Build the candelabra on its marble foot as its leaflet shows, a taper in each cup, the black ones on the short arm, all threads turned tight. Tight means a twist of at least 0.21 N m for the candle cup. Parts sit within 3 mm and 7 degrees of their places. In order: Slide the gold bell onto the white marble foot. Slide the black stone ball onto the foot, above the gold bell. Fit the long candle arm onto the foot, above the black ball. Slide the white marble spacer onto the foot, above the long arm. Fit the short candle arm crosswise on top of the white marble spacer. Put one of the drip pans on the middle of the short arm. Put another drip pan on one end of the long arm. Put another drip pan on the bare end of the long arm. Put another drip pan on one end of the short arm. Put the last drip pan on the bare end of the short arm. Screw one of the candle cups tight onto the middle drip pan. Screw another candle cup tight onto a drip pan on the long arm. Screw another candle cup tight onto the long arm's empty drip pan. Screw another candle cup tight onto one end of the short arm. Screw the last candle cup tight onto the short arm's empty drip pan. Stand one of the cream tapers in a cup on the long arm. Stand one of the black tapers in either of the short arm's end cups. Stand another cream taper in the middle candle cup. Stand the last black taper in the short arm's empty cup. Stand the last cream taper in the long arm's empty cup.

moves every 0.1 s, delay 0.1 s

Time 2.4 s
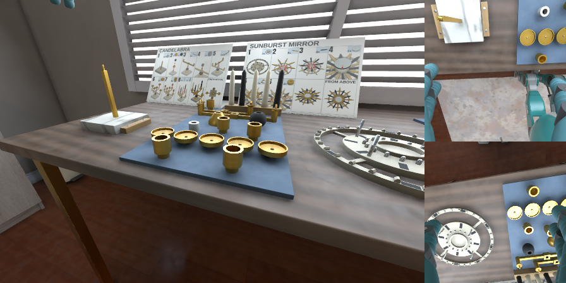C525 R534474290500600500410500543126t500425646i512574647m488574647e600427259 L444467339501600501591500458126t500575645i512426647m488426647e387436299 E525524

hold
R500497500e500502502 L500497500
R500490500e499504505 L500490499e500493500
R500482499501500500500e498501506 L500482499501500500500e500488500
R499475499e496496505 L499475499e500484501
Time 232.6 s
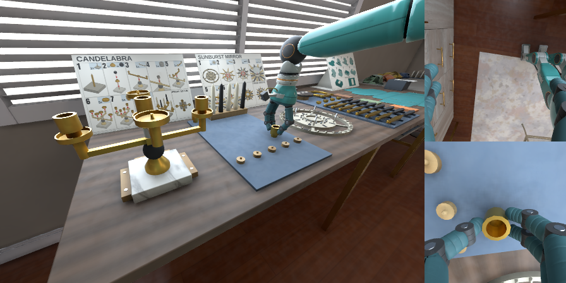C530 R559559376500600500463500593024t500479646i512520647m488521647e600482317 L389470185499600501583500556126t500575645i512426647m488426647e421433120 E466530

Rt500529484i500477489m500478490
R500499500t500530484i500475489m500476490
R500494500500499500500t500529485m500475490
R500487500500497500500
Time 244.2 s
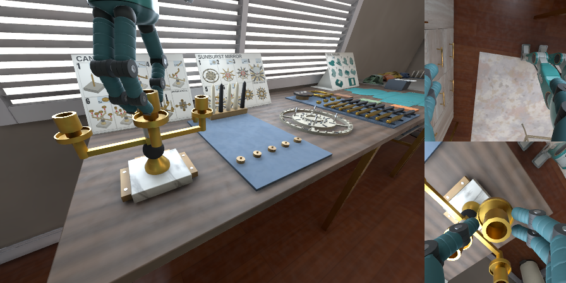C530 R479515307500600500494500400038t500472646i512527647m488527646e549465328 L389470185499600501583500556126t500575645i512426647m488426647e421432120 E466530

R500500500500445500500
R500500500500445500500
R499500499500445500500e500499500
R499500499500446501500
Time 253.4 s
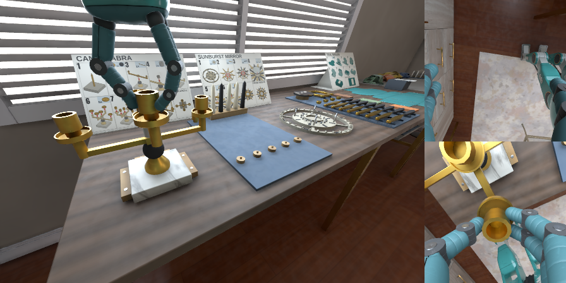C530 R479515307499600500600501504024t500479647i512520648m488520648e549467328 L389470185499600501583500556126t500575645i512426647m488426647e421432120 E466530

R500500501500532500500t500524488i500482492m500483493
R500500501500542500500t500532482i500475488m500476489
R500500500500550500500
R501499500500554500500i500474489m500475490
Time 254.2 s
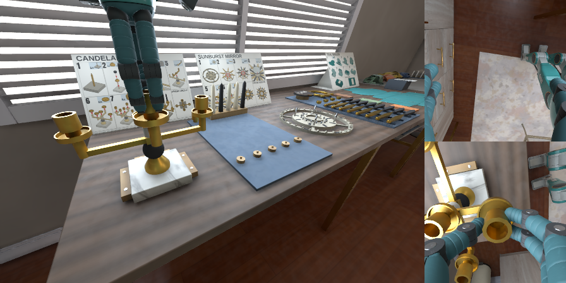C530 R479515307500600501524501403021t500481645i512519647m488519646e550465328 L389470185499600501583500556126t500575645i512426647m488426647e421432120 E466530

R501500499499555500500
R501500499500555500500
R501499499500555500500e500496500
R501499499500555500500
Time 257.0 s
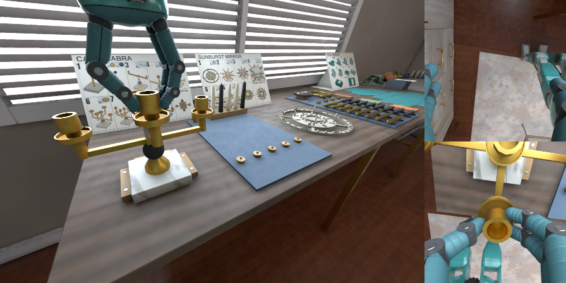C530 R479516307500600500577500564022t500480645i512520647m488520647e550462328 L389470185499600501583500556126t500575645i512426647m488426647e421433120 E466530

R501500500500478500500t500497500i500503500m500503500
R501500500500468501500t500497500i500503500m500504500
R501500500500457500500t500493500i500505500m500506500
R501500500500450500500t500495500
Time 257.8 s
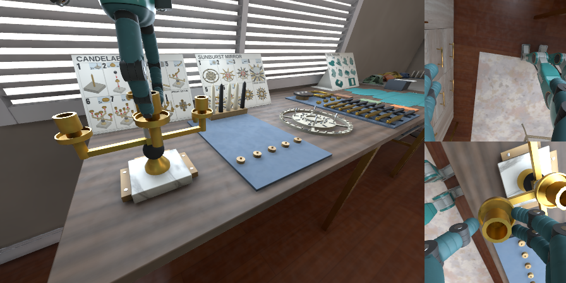C530 R479516307500600500468500595038t500472646i512527647m488527647e550463328 L389470185499600501583500556126t500575645i512426647m488426647e421433120 E466530

R501500501500445500500
R500500501500445500500
R500500501500445500500
R500500501500445500500e500499500
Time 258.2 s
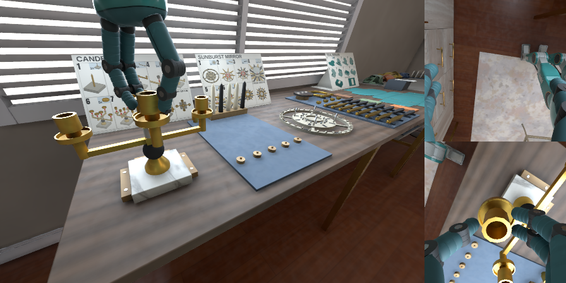C530 R479516307500600500409500541038t500472646i512527647m488527647e550464328 L389470185499600501583500556126t500575645i512426647m488426647e421433120 E466530

R500500501500445500500
R500500501500445500500
R500500500500445500500
R500500500500444500500
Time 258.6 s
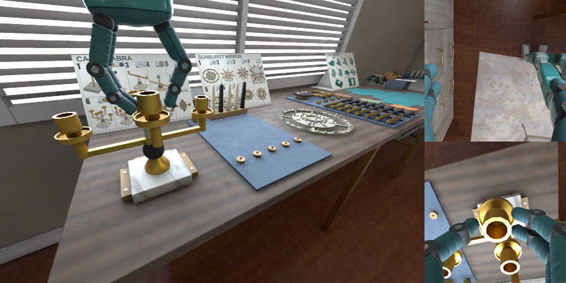C530 R480516307500600500408500461038t500472646i512527647m488527647e550464328 L389470185499600501583500556126t500575645i512426647m488426647e421433120 E466530

R499500500500445500500
R499500501500445500500e499498500
R499500501500445500500
R499500500500445500500
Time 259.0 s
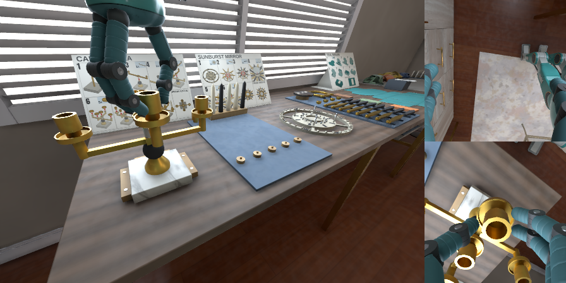C530 R479516308500600500467500406038t500472646i512527647m488527647e550465328 L389470185499600501583500556126t500575645i512426647m488426647e421433120 E466530

R499500499500445500500
R500500500500444500500
R500500500500445500500
R499500500500446501500e500499500
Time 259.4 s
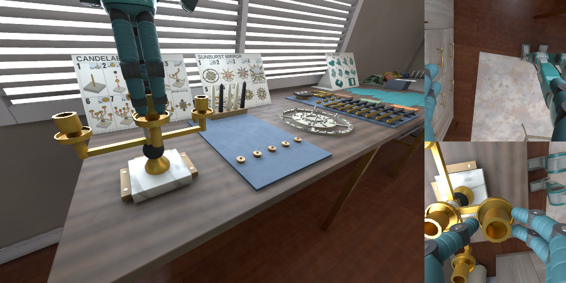C530 R479516307500600500547500412038t500472646i512527647m488527647e550466328 L389470185499600501583500556126t500575645i512426647m488426647e421432120 E466530

R499500499500446501500
R500499499501451500500
R500500500500471500500
R500500500500490500500
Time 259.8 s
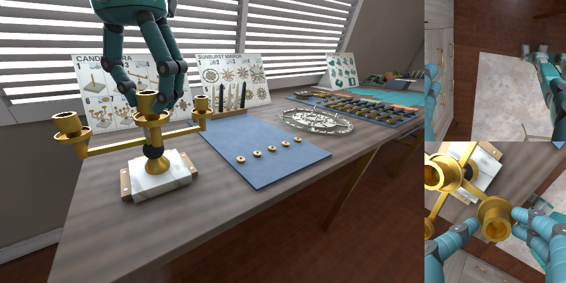C530 R479516307500600500594500466038t500472646i512527647m488527647e549466328 L389470185499600501583500556126t500575645i512426647m488426647e421432120 E466530

hold
hold
R500500500500501500500t500504500i500495500m500496500
R500500500500503500500t500512500i500487500m500488500
R500500500500508500500t500512500i500487500m500488500
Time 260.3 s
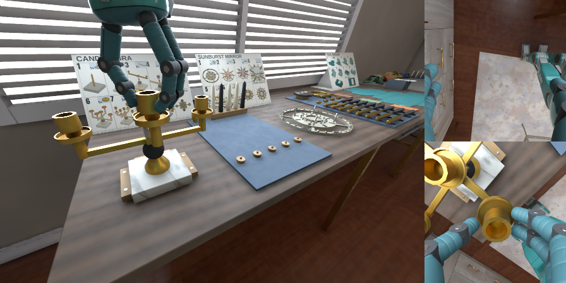C530 R479516307500600500595500469036t500473646i512526647m488526647e549466328 L389470185499600501583500556126t500575645i512426647m488426647e421432120 E466530

R500500500500513500500t500504499i500496499m500497499
R500500501500522500500t500513494i500489495m500490496
R500500501500532500500t500525488i500481491m500482492
R500500501500543500500t500530484i500476489m500477490
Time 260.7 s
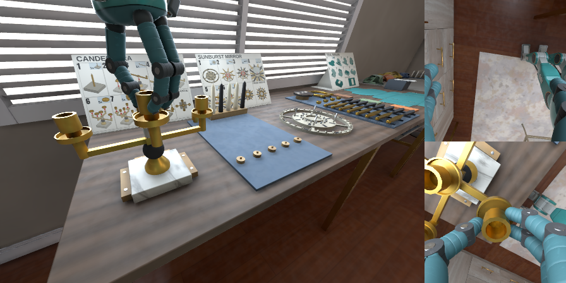C530 R479516307500600500587500450024t500479646i512519647m488520647e549466328 L389470185499600501583500556126t500575645i512426647m488426647e421432120 E466530

R500500501500551500500i500477490e501496500
R501500500500554500500t500530484i500476489m500477490
R501499500500555500500t500529485
R501500500500555500500
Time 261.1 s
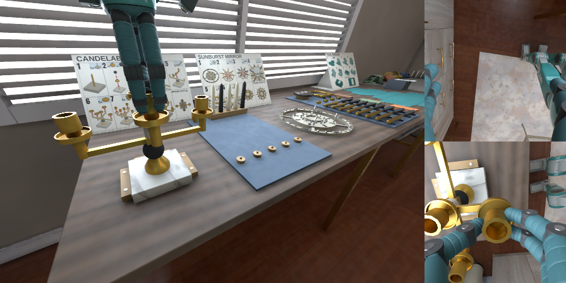C530 R479516307500600500533500406021t500481645i512519646m488519646e550465328 L389470185499600501583500556126t500575645i512426647m488426647e421432120 E466530

R501499500500555500500
R501499500500555500500e501496500
R500500500500555500500
R500500499500555500500
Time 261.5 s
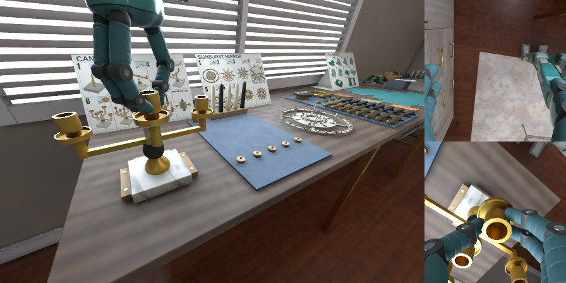C530 R479516307500600500453500412021t500481645i512519646m488519646e550465328 L389470185499600501583500556126t500575645i512426647m488426647e421433120 E466530

R500500499500555500500
R500500499500555500500
R500500499500555500500
R500500499500556500500e500495500
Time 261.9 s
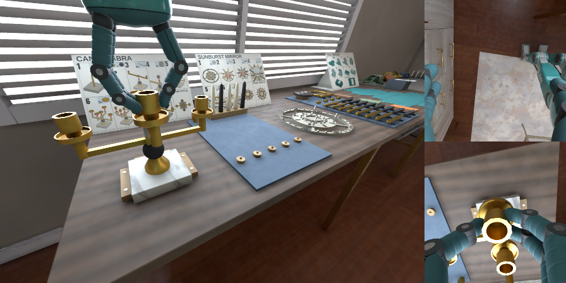C530 R479516307500600500403500475021t500481645i512519646m488519646e550465328 L389470185499600501583500556126t500575645i512426647m488426647e421433120 E466530

R500499499500555500500
R500499500500555500500
R500500500500555500500
R500500500500549500500
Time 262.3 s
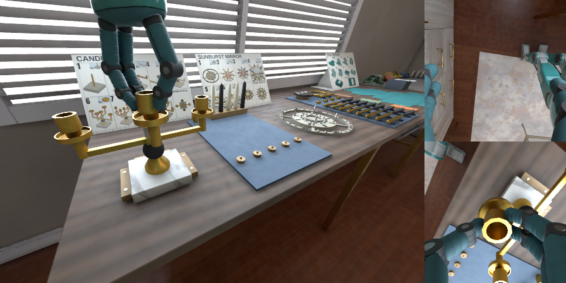C530 R479516307500600500416500554021t500481645i512519646m488519646e550463328 L389470185499600501583500556126t500575645i512426647m488426647e421432120 E466530

R500500500500541500500
R500500499500532500500
R500500499500525500500
R500499500500522500500e500496500
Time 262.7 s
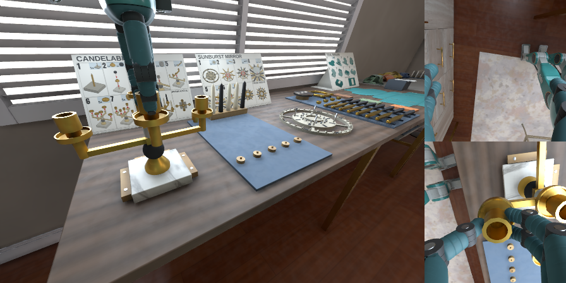C530 R479516307500600500464500593021t500481645i512519646m488519646e550464328 L389470185499600501583500556126t500575645i512426647m488426647e421432120 E466530

R500499500499521500500
R500499500499521500500
R500500500500521500500
R500500500500520500500
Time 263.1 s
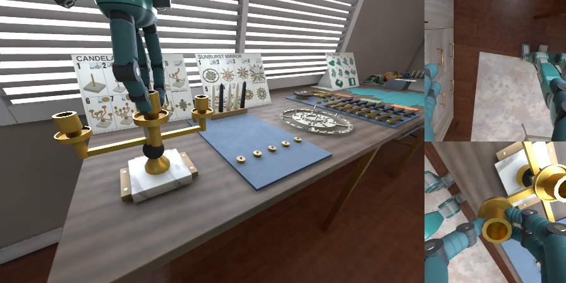C530 R479516307500600499495501600021t500481645i512519646m488519646e550463328 L389470185499600501583500556126t500575645i512426647m488426647e421432120 E466530

R500499500500521500500
R500499500500521500500
R500500500500520500500
R500500500500515500500
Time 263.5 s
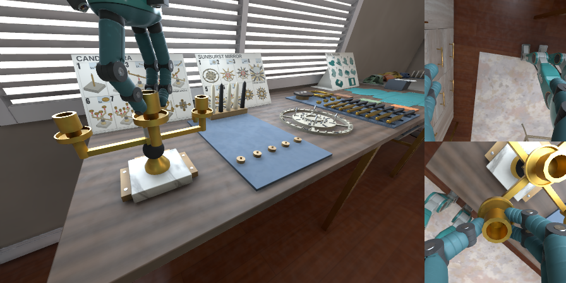C530 R479516307500600500526500597021t500481645i512518646m488519646e550463328 L389470185499600501583500556126t500575645i512426647m488426647e421432120 E466530

R501499500500510500500
R501499500500508500500
R501499500500508500500
R501499500500508499500
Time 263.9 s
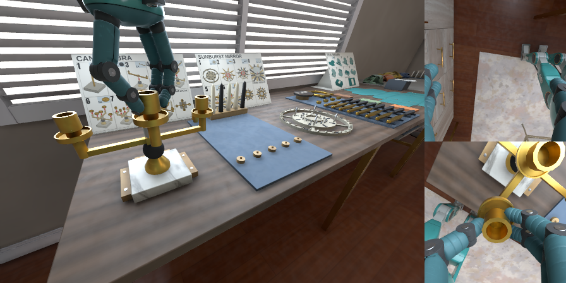C530 R479516307500600500542500591021t500480645i512518646m488519646e550463328 L389470185499600501583500556126t500575645i512426647m488426647e421432120 E466530

R501499500500507499500
R501499500500507500500
R500500500500499500500
hold
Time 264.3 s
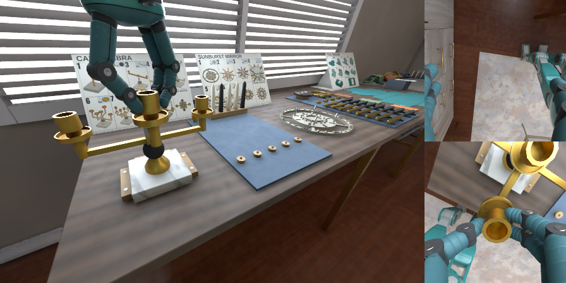C530 R479516307500600500551500586021t500480645i512518646m488519646e550462328 L389470185499600501583500556126t500575645i512426647m488426647e421432120 E466530

hold
hold
hold
R501500500500497500500t500524489i500480493m500481493
R501499500500494500500t500510497i500492498m500492498
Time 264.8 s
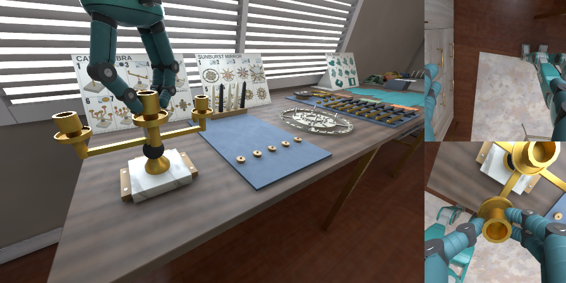C530 R478516307500600500548500588021t500481645i512518646m488519646e549463328 L389470185499600501583500556126t500575645i512426647m488426647e421432120 E466530

R501498500500499500500t500499500i500501500m500501500
R500496500500505500500t500498500i500502500m500502500
R500492500500505500500t500497500i500503500m500503500
R500487500t500497499i500503499m500503499
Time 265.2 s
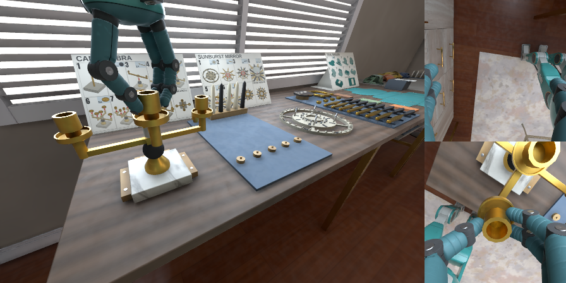C530 R479515307500600500547500588026t500478645i512521647m488521647e549462328 L389470185499600501583500556126t500575645i512426647m488426647e421432120 E466530

R500480500t500493500i500507499m500506500
R500476500
R500479500i500505500
R500485500m500502500
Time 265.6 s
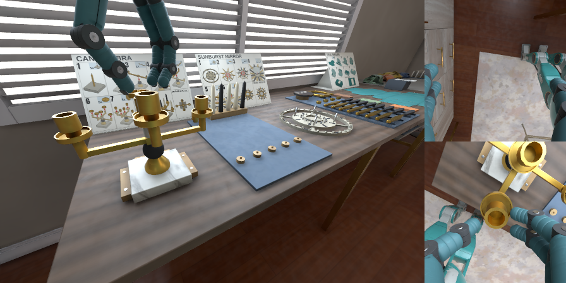C530 R479507307500600500548500587037t500472645i512527646m488526646e549458328 L389470185499600501583500556126t500575645i512426647m488426647e421432120 E466530

R500493500
Rm500501500
hold
hold
B500499502
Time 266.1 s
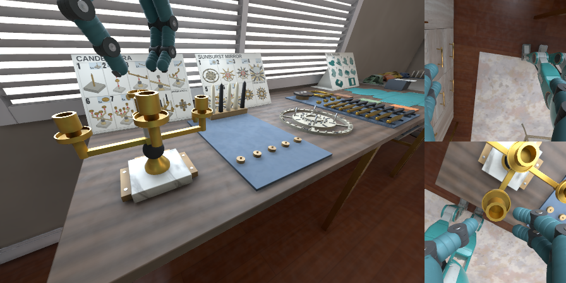C530 R479503307500600500548500587040t500471645i512528646m488528646e549456327 L389470185499600501583500556126t500575645i512426647m488426647e421432120 E466530

B502494507
R500500500 B504488514
B505482521
B507477527
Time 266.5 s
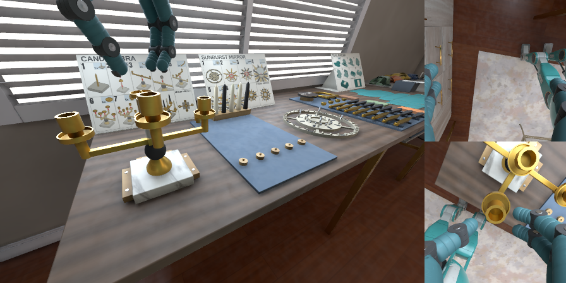C530 R478506304500600500548500588040t500471645i512528646m488528646e549459324 L388473183499600501583500556126t500575645i512426647m488426647e419435118 E466530

B509472533
B510469537
B511467540
B511466541
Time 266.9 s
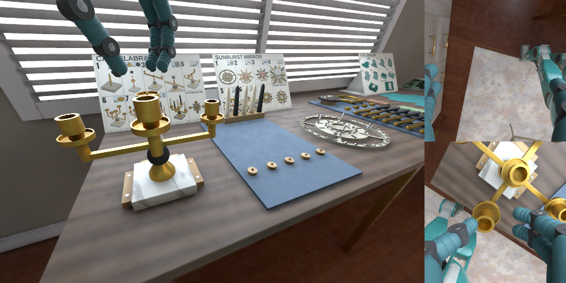C530 R478503306500600500547500588040t500471645i512528646m488528646e548456326 L390470184499600501582500557126t500575645i512426647m488426647e420432119 E466530

B511465542
B511467540
B510469537
B509473533
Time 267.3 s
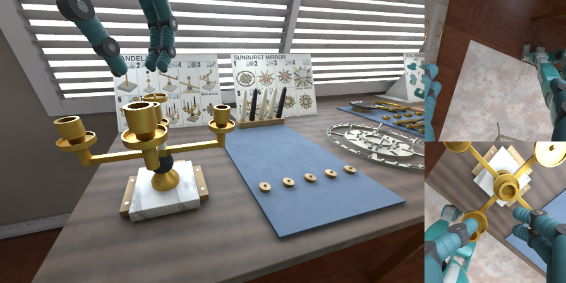C531 R475503308500600500547500588040t500471645i512528646m488528646e545456327 L387470185499600501582500557126t500575645i512426647m488426647e417432120 E466530

B507477528
B506482522
B504487515
B502494508
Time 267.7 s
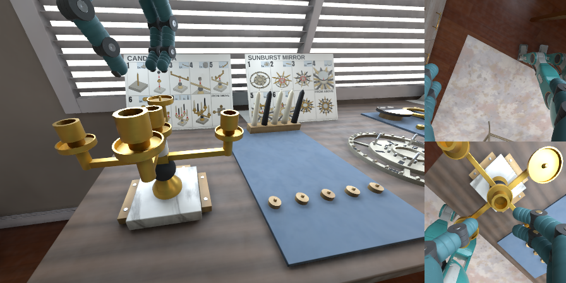C530 R479506302500600500548500587040t500471645i512528646m488528646e549459322 L389473181499600501583500556126t500575645i512426647m488426647e419435116 E466530

hold
hold
hold
hold
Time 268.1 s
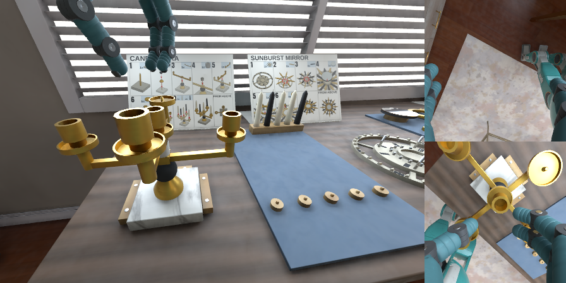C530 R479506302500600500549500587040t500471645i512528646m488528646e549459323 L388473181499600501583500556126t500575645i512426647m488426647e420435116 E466530

R501500501
R501496501500497500500
R502494503500494500500
R507501513500490500500
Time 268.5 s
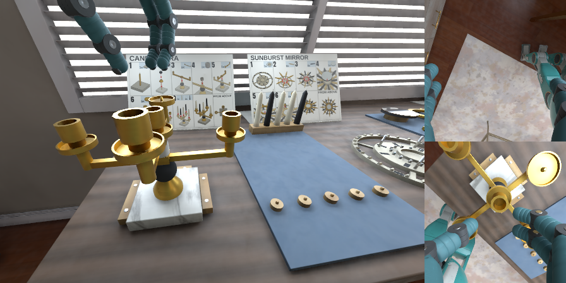C530 R479505302500600500546500589040t500471645i512528646m488528646e549459322 L388473181499600501583500556126t500575645i512426647m488426647e420435116 E466530

R514512524500486500500
R518520531500483500500
R519523533500481500500
R519523534500481500500
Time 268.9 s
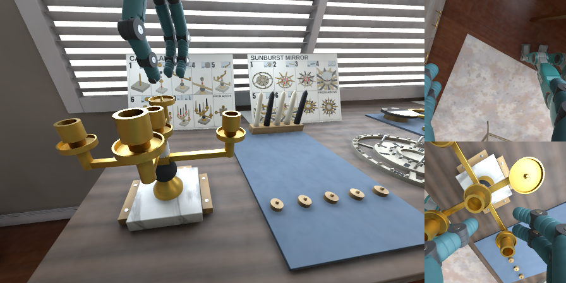C530 R485511313500600500526500597040t500471645i512528646m488528646e556462323 L388473181499600501583500556126t500575645i512426647m488426647e420435116 E466530

R519523534500482500500
R520523533500482500500
R520524533500481501500
R520523534501481501500
